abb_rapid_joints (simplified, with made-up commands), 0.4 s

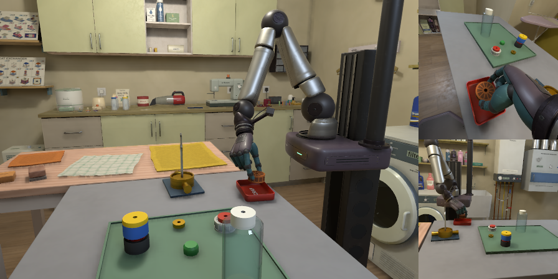R joints 37 30 39 134 58 29 -102, 324 141 889, -32 24 -92, 60 80 0, 30, tips 15 15 124, 15 76 125, 6 45 63, -10 42 56, -22 41 51. Torso joints 664. Base. Camera 549 941 1187, -9 -97 -22, -100 10 0
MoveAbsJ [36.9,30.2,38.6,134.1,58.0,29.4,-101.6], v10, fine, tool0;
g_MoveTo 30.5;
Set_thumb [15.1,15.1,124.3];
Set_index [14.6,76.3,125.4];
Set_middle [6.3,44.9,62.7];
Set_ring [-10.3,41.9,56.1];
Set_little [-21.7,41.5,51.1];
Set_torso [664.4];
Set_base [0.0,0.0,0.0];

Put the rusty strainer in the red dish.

MoveAbsJ [37.3,38.9,38.5,133.0,59.5,23.4,-108.1], v100, fine, tool0;
g_MoveTo 15.1;
Set_thumb [16.3,35.7,120.3];
Set_index [17.3,54.5,120.5];
Set_middle [6.3,44.4,62.9];
Set_ring [-10.0,41.8,56.2];
Set_little [-21.1,41.0,51.5];
Set_base [-0.1,-0.1,0.0];
